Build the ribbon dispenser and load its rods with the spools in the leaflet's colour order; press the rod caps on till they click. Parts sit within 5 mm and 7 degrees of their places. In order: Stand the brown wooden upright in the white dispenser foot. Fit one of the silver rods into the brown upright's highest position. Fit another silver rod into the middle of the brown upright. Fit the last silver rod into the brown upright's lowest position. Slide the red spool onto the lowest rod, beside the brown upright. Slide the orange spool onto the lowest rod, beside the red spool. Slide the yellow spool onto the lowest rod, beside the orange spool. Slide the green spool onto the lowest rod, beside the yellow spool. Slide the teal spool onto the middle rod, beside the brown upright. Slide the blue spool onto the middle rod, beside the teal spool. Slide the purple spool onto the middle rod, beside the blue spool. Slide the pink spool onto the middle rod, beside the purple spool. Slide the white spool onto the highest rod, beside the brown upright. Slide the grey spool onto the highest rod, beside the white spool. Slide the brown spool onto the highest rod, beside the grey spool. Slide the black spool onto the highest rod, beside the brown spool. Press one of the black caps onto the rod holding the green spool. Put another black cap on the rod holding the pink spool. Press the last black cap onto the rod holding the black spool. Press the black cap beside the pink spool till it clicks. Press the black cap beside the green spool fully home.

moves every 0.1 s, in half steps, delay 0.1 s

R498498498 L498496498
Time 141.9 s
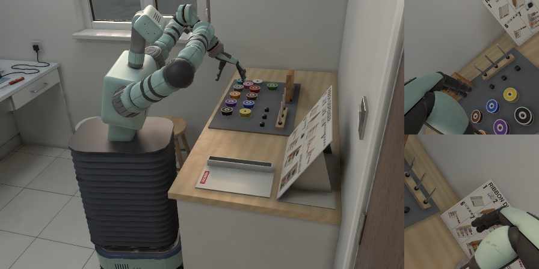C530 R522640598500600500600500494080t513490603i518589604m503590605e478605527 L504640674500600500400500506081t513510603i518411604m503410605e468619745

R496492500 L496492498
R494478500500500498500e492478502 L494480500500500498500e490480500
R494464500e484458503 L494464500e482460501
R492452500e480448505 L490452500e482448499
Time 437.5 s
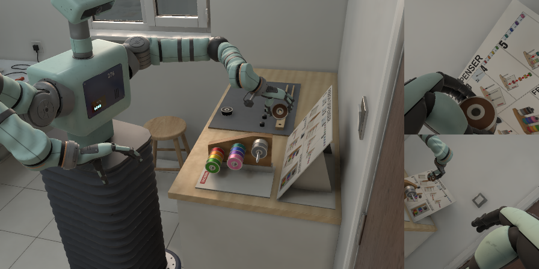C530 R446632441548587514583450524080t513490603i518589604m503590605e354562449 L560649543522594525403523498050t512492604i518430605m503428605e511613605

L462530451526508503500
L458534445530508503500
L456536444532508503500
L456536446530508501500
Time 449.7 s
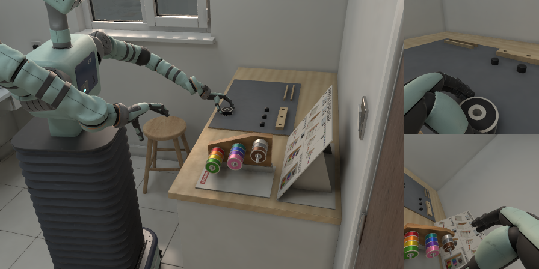C530 R459632495539587531568450554080t513490603i518589604m503590605e371562467 L521710669545573448425500434060t513496604i517424605m504422605e421648698

Lt500495500i500505500m500505500
Lt500495500i500505500m500505500
Lt500501500i501500500m500505500
Lt500498500i500501500m499500500
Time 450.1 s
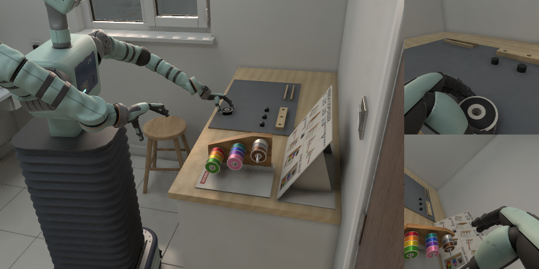C530 R459632495539587531568450554080t513490603i518589604m503590605e371562467 L521711669545573448425500434052t513492604i517428605m504428605e421648698

Lt500492500i500505500m500501500
Lt501485499i500508500m500502500
L498492500t501485499i500509500m500504500
L498470500t501485498i500510499m500505499
L498446496502502500500m500506499
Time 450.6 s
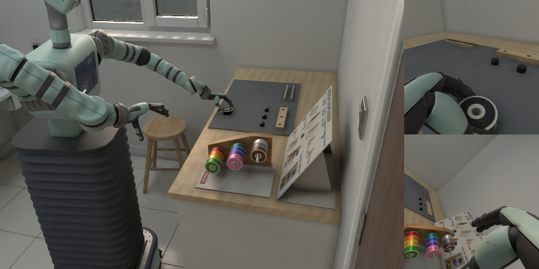C530 R459632495539587531568450554080t513490603i518589604m503590605e371562467 L521709669545573448425500434050t513491605i518428606m504428605e421648698

L499430480510504502500
L497422464518506507500e524438513
L496420452526508509500
L496418444532510511500
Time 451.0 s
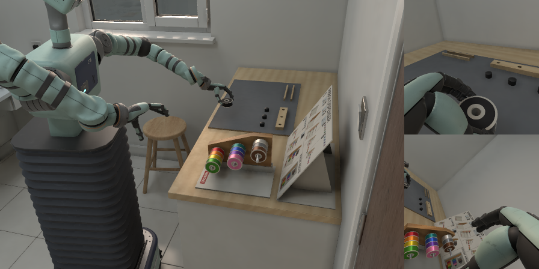C530 R459632495539587531568450554080t513490603i518589604m503590605e371562467 L521695664542579454423504437049t513491604i518429605m503429605e423638702

L496418440534512513500
L496418440534512513500
L496418440534510513500
L496418440534510511500
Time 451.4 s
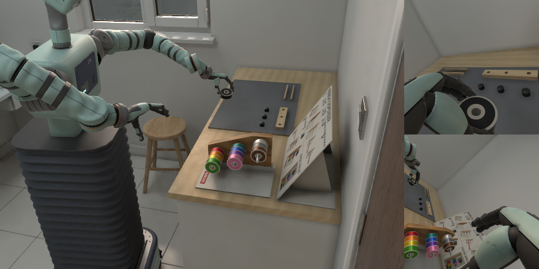C530 R459632495539587531568450554080t513490603i518589604m503590605e371562467 L520678652531591473417512445049t513491604i518429605m503429605e430628700

L496420440534512511500e553462462
L496420440536512513500e558464452
L496418438534510513500e556468448
L496420440532510511500e554466442
